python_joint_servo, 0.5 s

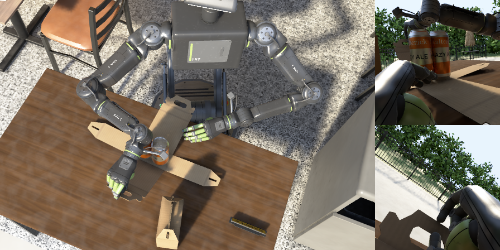R joints 66 52 -61 102 3 -77 74, 643 -353 152, 58 -30 -76, 66 -36 66, 8, tips 17 30 107, 18 62 107, 6 45 63, -10 42 56, -22 42 51. L joints 48 44 -84 119 -130 -1 -144, 330 -72 12, -14 -82 -56, -58 53 -62, 96, tips 16 12 123, 21 -104 125, 4 -106 125, -13 -107 122, -28 -104 102. Torso joints 272. Base. Camera 1039 -216 1511, -43 8 -90, 7 100 5
right.servo_j([1.150, 0.904, -1.058, 1.780, 0.056, -1.336, 1.298])
right.gripper.move(0.008)
right.move_thumb(0.017, 0.030, 0.107)
right.move_index(0.018, 0.062, 0.107)
right.move_middle(0.006, 0.045, 0.063)
right.move_ring(-0.010, 0.042, 0.056)
right.move_little(-0.022, 0.042, 0.051)
left.servo_j([0.844, 0.762, -1.472, 2.086, -2.267, -0.025, -2.520])
left.gripper.move(0.096)
left.move_thumb(0.016, 0.012, 0.123)
left.move_index(0.021, -0.104, 0.125)
left.move_middle(0.004, -0.106, 0.125)
left.move_ring(-0.013, -0.107, 0.122)
left.move_little(-0.028, -0.104, 0.102)
torso.move(0.272)
base.move(0.000, 0.000, 0.000)

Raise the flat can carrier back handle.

right.servo_j([1.191, 0.815, -1.057, 1.479, 0.342, -1.238, 1.140])
right.gripper.move(0.000)
right.move_thumb(0.017, 0.035, 0.105)
right.move_index(0.019, 0.058, 0.105)
right.move_middle(0.006, 0.044, 0.063)
right.move_ring(-0.011, 0.042, 0.057)
right.move_little(-0.021, 0.042, 0.051)
left.servo_j([0.842, 0.763, -1.469, 2.088, -2.267, -0.023, -2.521])
left.move_index(0.020, -0.106, 0.125)
left.move_middle(0.004, -0.105, 0.125)
left.move_little(-0.028, -0.105, 0.102)
